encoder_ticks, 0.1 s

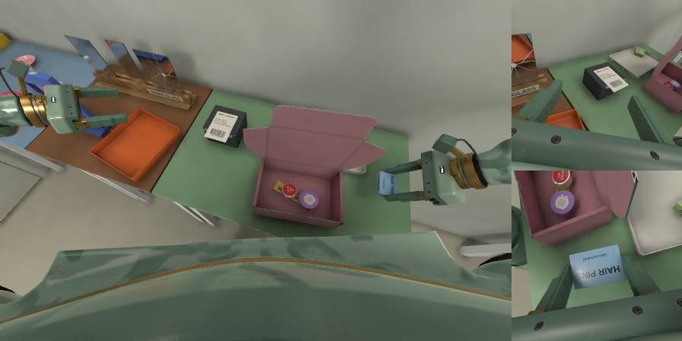R joints 42 105 -73 129 -80 39 -74, 291 -356 133, 17 48 -86, 94 -35 -1, 64. L joints 28 72 -31 93 -53 60 -100, 502 328 226, 42 -84 -35, -89 -45 0, 90. Torso joints 321. Base. Camera 134 -3 576, 43 -2 -90, -5 -100 0
2529,3238,1221,3515,1133,2497,1209,64,2368,2867,1701,3104,1443,2728,911,90,321,0,0,2048

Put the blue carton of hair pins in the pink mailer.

2519,3185,1222,3596,928,2481,1445,62,2369,2865,1699,3102,1442,2729,911,90,322,0,0,2048
